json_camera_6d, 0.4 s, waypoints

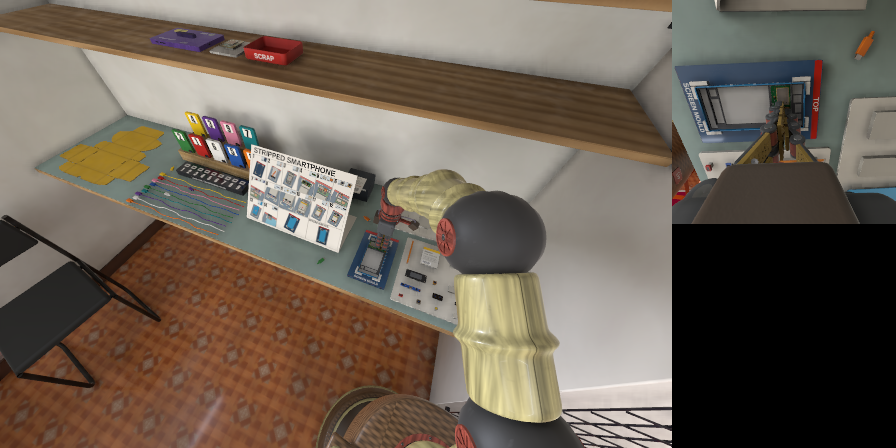R 171 76 924, 0 60 80, 38 -74 56, 0. Camera 1613, 0 -61 -79
{"arm": {"position": [0.171, 0.076, 0.924], "rotation": [-0.925, -0.307, 0.226, 0.381, -0.739, 0.556], "gripper": 0.000}}

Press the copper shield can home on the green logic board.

{"arm": {"position": [0.171, 0.090, 0.940], "rotation": [-0.925, -0.307, 0.226, 0.381, -0.739, 0.556], "gripper": 0.000}}
